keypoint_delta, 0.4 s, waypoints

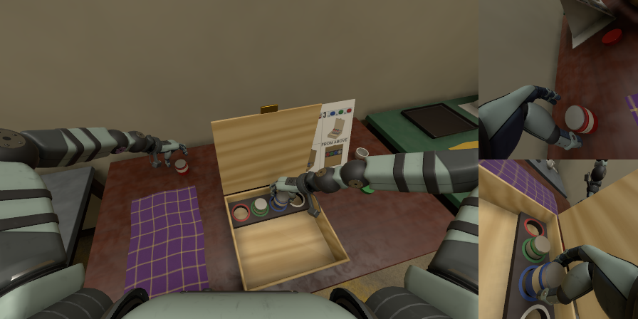R 152 598 283, 0 100 0, -88 -1 47, 45, tips 13 4 105, 20 61 105, 6 62 104, -9 36 47. L -262 596 453, 1 100 -1, -64 0 -77, 72, tips 13 3 104, 20 -82 105, 5 -82 105, -8 -34 56. Base. Head 0 53. Camera 1492, 0 80 60, 100 0 0

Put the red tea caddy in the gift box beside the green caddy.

R500500500488500507514500493t502529496i497485497m499489496r500500500 L500503500497499496503499504t500500500i500500500m500500500r500500500 B500500500 E501500
